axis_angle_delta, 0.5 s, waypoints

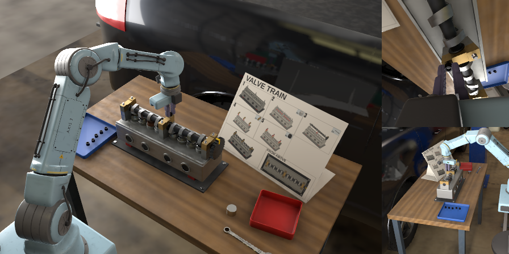R 630 16 192, 0 0 -100, -97 25 0, 12. Base. Camera -224 -666 1030, 63 44 -64, 57 -82 0

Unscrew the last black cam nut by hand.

position: -0.2 0.6 0.0; rotation: -0.01 0.00 1.00 65.9; gripper: 0.0
base: 0.0 0.0 0.0
